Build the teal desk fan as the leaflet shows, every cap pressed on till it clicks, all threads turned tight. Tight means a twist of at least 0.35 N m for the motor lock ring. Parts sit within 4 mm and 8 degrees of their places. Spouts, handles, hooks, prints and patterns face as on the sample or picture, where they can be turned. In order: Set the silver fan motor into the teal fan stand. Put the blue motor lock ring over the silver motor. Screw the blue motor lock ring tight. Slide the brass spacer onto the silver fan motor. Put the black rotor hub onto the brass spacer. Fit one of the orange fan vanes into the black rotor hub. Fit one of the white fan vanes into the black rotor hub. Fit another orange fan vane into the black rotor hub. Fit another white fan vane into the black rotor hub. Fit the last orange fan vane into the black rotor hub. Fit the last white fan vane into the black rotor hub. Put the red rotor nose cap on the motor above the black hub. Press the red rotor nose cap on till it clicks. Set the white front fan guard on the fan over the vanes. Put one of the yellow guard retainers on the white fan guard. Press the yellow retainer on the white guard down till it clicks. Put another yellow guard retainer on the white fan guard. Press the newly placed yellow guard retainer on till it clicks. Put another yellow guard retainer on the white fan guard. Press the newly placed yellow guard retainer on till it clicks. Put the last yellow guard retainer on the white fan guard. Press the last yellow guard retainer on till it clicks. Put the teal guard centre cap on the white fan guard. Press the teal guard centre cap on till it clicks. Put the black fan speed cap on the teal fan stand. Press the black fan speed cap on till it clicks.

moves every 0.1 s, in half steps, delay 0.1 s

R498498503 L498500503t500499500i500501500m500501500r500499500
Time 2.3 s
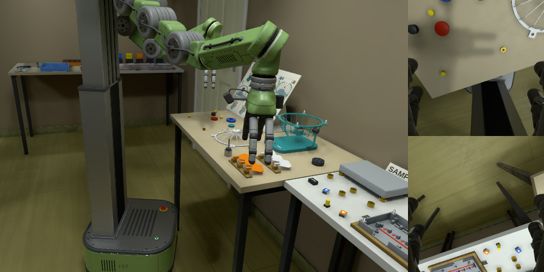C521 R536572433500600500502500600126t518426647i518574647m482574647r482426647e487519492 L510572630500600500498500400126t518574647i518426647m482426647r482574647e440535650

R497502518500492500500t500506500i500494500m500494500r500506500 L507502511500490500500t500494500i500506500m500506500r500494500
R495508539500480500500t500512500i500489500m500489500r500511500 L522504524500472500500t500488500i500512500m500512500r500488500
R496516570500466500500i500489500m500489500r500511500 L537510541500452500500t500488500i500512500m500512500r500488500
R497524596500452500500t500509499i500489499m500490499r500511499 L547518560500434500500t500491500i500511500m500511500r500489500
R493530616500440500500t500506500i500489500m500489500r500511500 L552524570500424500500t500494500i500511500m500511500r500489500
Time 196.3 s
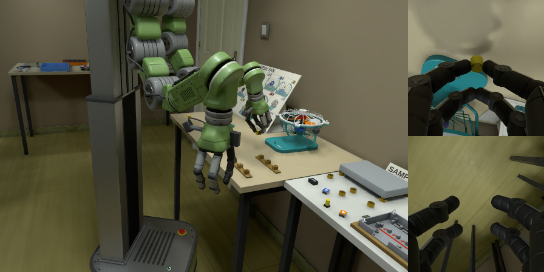C521 R510588414500600500549500587035t519474646i518525647m482525647r482475646e472550476 L570595557530593522440500580010t518513646i518487646m482495645r482505645e491557587

Re500502500 L594418499500548500500i500520491r500483491e559456483
L603426504501550498500
L608438508501550498500
L614452513501550498500
L620462515498548499500
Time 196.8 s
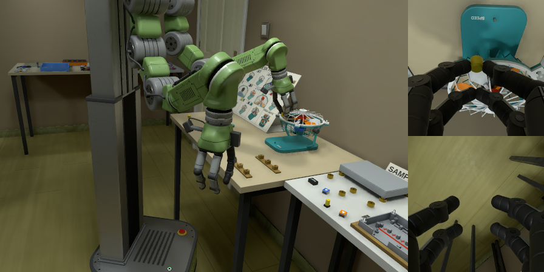C521 R510588414500600500549500587035t519474646i518525647m482525647r482475646e472551476 L595579557536593510475499597010t518513646i518488646m482495645r482505645e510546583

L623478517498548499500
L624490520498548499500
L618504521498548499500
L608516520500544497500
L582524518498534496500
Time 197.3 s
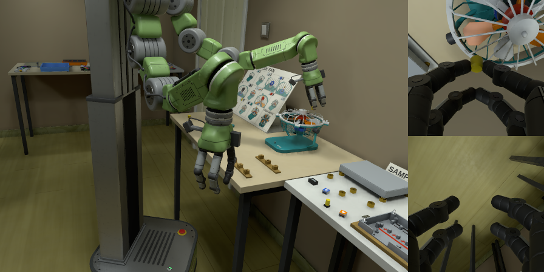C521 R510588414500600500549500587035t519474646i518525647m482525647r482475646e472551476 L626576561536593494517500598010t518513646i518488646m482495645r482505645e533532585

L554526512497524498500
L525518504498514499500
hold
hold
L496500502
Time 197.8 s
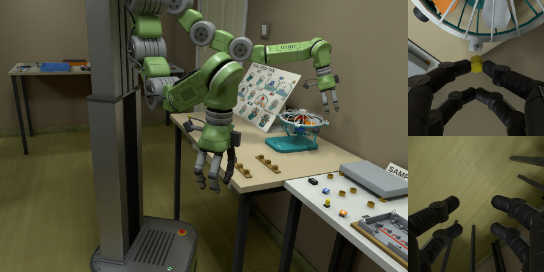C521 R510588414500600500549500587035t519474646i518525647m482525647r482475646e472551476 L637580563535593488532500595010t518513646i518488646m482495645r482505645e539526587

hold
hold
hold
L498502503
hold
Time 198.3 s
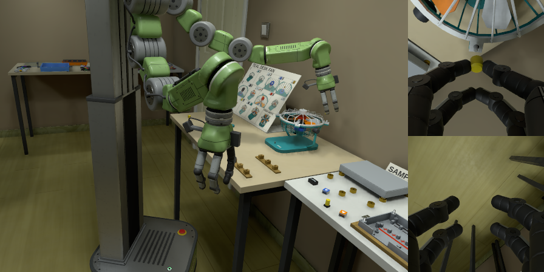C521 R510588414500600500549500587035t519474646i518525647m482525647r482475646e472551476 L637580563535593488532500595010t518513646i518488646m482495645r482505645e539527587

hold
hold
L498508499501500498500e502516494
L500520497502500497500e501518493
L500526497504500498500e499510494
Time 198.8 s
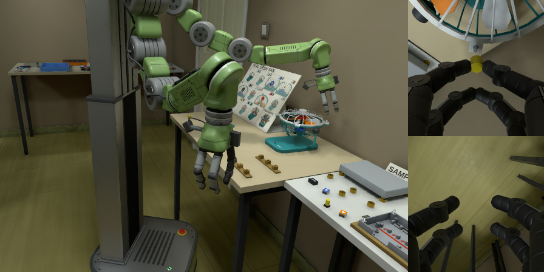C521 R510588414501600500549500587035t519474646i518525647m482525647r482475646e472552476 L637582562536593489532499595010t518513646i518488646m482495645r482505645e539529586

L501518498e501496496
L500518500501500498500e504496498
L502510501
L502504501
L499504502
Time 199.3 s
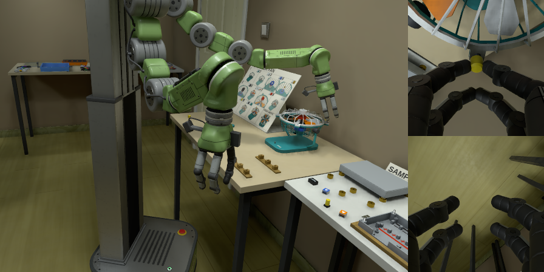C521 R510588414500600500549500587035t519474646i518525647m482525647r482475646e472551476 L638587562537592490532497595010t518513646i518488646m482495645r482505645e539529586

L496506502
L495508504
hold
hold
hold
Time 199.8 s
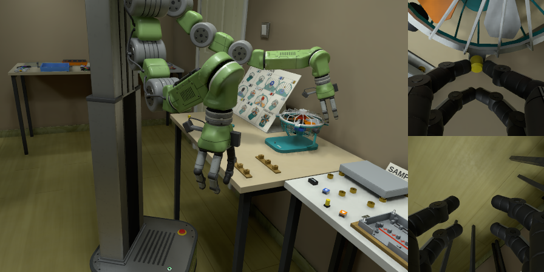C521 R510588414500600500549500587035t519474646i518525647m482525647r482475646e472551476 L638588562537592490532497595010t518513646i518488646m482495645r482505645e539529586

hold
hold
L497496500
hold
hold
hold
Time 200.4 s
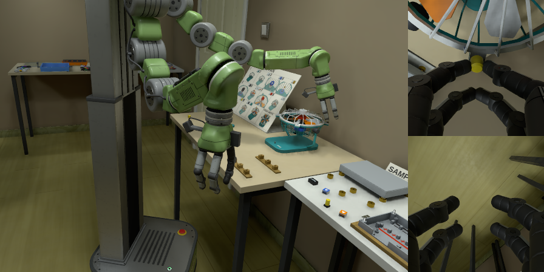C521 R510588414500600500549500587035t519474646i518525647m482525647r482475646e472551476 L638588562537592490532497595010t518514646i518488646m482495645r482505645e539529586

Lt500493497i500510496m500509496r500491496
L496500502t500499500i500501500m500501500r500499500
Lt500501500i500499500m500499500r500501500
L498500503t500501500i500498500m500499500r500501500
Lt500502499i500498499m500498499r500502499
Lt500502500i500497500m500498500r500502500
L498494503t500505500i500496500m500491500r500509500
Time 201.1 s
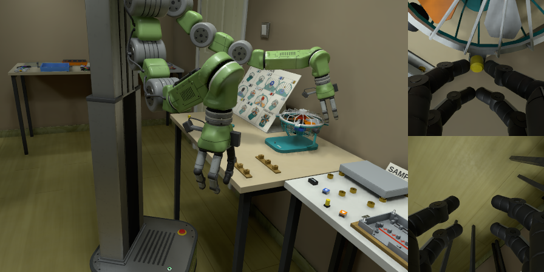C521 R510588414500600500549500587035t519474646i518525647m482525647r482475646e472551476 L638588562537592490532497595015t518516646i518485646m482492646r482508646e539529586

L498488503t500503500m500491501r500509501
L498482503497502500500t500501500m500492501r500508501
L500480503494502501500t500499500
L500484503496500502500
Lt500499500
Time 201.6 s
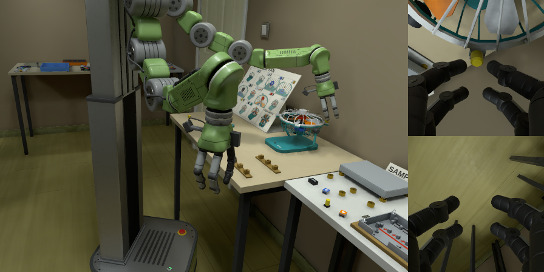C521 R510588414500600500549500587035t519474646i518525647m482525647r482475646e472551476 L638585562537592488533500594021t518519647i518482646m482483647r482517647e540528586

Lm500499500r500501500
hold
Lt500497500i500502500m500503500r500497500
L498500503t500495500i500504500m500505500r500495500
L499502504t500495500i500504500m500505500
Lt500495500i500504500m500505500r500495500
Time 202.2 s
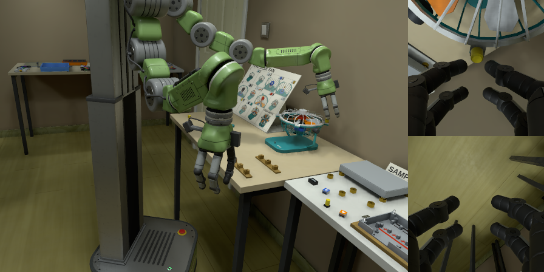C521 R510588414500600500549500587035t519474646i518525647m482525647r482475646e472551476 L638585562536593488533500595015t518515647i518484646m482485647r482515647e540528586

Lt500495500i500504500m500505500r500495500
L496500502t500495500i500504500m500505500r500495500
L496502502t500495500i500505500m500505500r500495500
L498508503t500495500i500505500m500505500r500495500
L498512503t500496500i500505500m500505500r500495500
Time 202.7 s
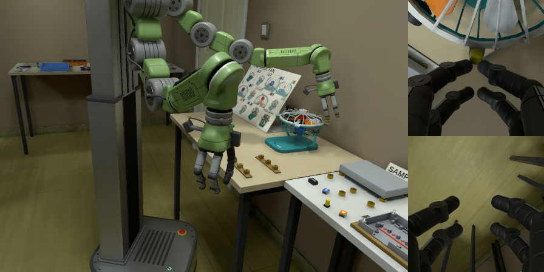C521 R510588414500600500549500587035t519474646i518525647m482525647r482475646e472551476 L638586562536593488533500595002t518507647i518489646m482492647r482508647e540528587

L498516503i500502500
L496522502t500494497i500509496m500509495r500491495
L496528502r500491495
L496532502
L496532502499500502500i500511496m500509496r500491496
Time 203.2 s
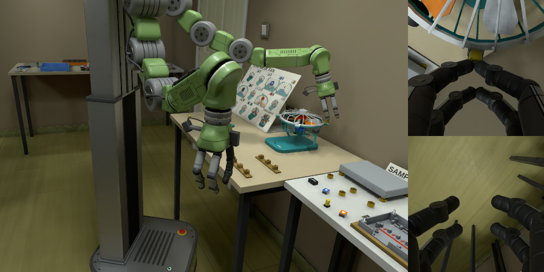C521 R510588414501600500548499587035t519474646i518525647m482525647r482475646e473551476 L638587562537592488533499595000t518505646i518489647m482494646r482506646e541527586

Lt501494497i500512495m500511495r500490495
Lt501493497i500514494m500512494r500488494
Lt501492497i500515494m500513494r500487494
Lt501491496i500516493m500515493r500486493
L493528502
L493518502t501496498i500511496m500508496r500492496
L493506502t501507500i500499499m500495499r500505499
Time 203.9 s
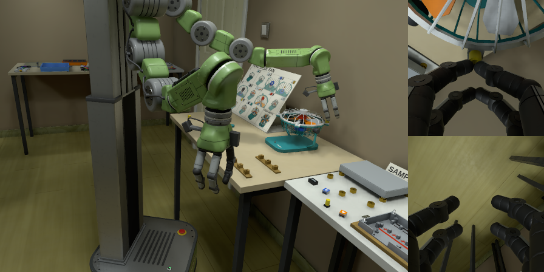C521 R510588414501600500549499587035t519474646i518525647m482525647r482475646e473551476 L639587562537592488533500595000t518505645i518489646m482494646r482505646e541527587

L496490502t501514501i500491500m500487500r500513500
L496474502t501515502i500489501m500486501r500514501
L496462502i500490501
L493462502i500496501
L495476504t500501500i500499500m500498500
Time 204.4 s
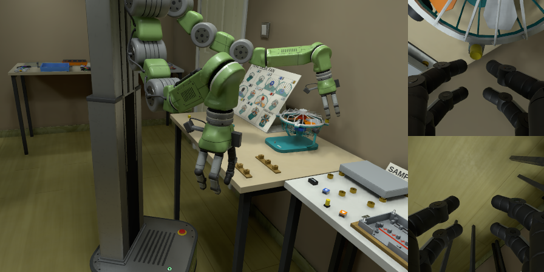C521 R511588414500600500549500587035t519474646i518525647m482525647r482475646e472551476 L638582562536592487533500595024t519520647i518480647m482481647r482519647e540528587

Lt500499500
hold
hold
hold
L483486515500494500500
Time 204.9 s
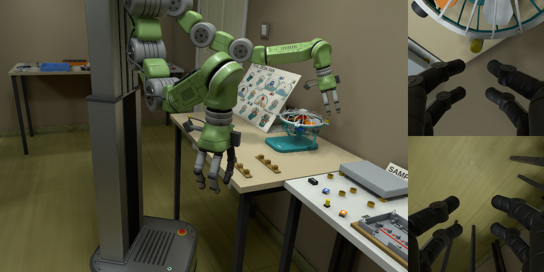C521 R510588414500600500549500587035t519474646i518525647m482525647r482475646e472551476 L638580562536592487533500595024t519520647i518480647m482480646r482520647e540527587

L464472530500484500500
L443468554500472500500
L428468573500464500500
L417472588500460500500
L416474592499458502500
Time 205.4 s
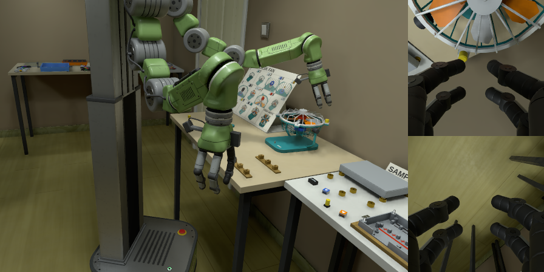C521 R510588414500600500549499587035t519474646i518525647m482525647r482475646e472551476 L626574574539592495512500599024t519520647i518480647m482480646r482520647e527539592

L415476593500456503500
L415474593500456503500
L413476589500458503500
L413476589502458501500
L414478588502460501500
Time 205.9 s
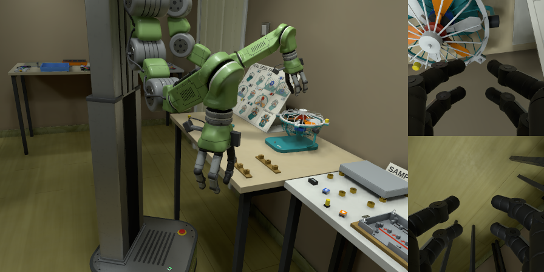C521 R510588414500600500549500587035t519474646i518525647m482525647r482475646e472551476 L604567597538592509475501597024t519520647i518480647m482480646r482520647e511547599

L421480583500462503500
L436486567500468503500
L455492549500478503500
L475496526502488501500
hold
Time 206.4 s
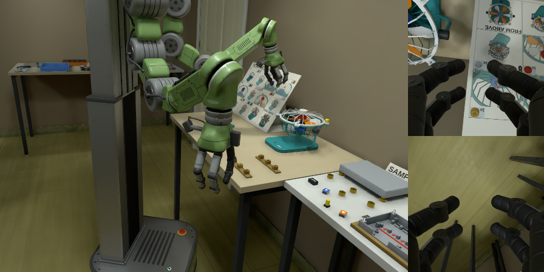C521 R510588414500600500549500587035t519474646i518525647m482525647r482475646e473551476 L588563614534592518451501587024t519520647i518480647m482480646r482520647e502548602

L498500503
hold
hold
B501493500
B502481501
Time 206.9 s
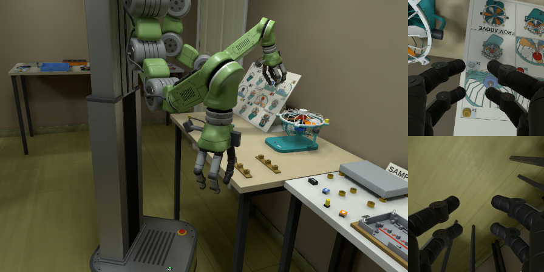C521 R510588414500600500549500587035t519474646i518525647m482525647r482475646e472551475 L587563614533592519450500587024t519520647i518480647m482480646r482520647e502548601

B504467502
B506457502
B507449502
B507445502
B507446502
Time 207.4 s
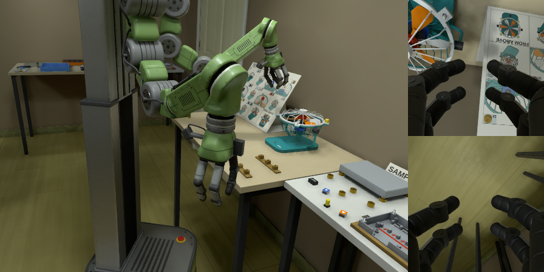C521 R511588394500600500548500588035t519474646i518525647m482525647r482475646e473551453 L587563595533592519449500586024t519520647i518480647m482480646r482520647e501548579

B507452502
B505461502
B503473501
B502487501
hold
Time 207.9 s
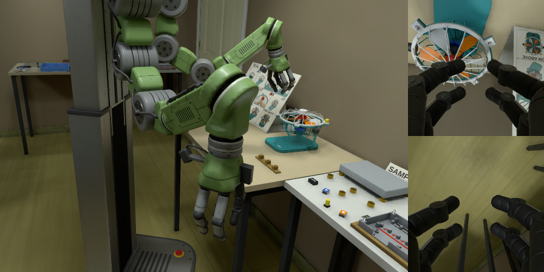C521 R511588373500600501547499588035t519474646i518525647m482525647r482475646e473551435 L586563574533592520449500586024t519520647i518480647m482480646r482520647e501548562

hold
hold
hold
hold
hold
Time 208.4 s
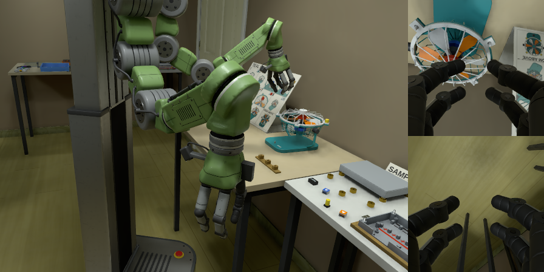C521 R512587375500600500547500588035t519474646i518525647m482525647r482475646e473551435 L586564576533592519449501586024t519520647i518480647m482480646r482520647e501548562

hold
hold
hold
hold
L487508523500490500500
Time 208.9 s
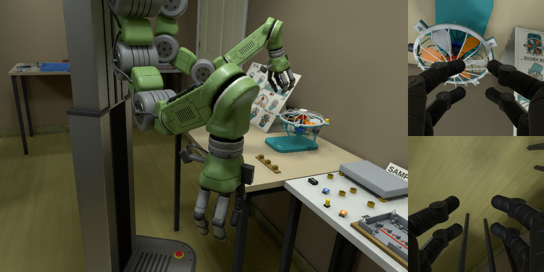C521 R511588374500600500547500588035t519474646i518525647m482525647r482475646e473551435 L586563575533592519449500586024t519520647i518480647m482480646r482520647e501548562

L474516546500478500500
L464528573500466500500
L456538593500458500500
L451546606500454500500
L448548609500454500500
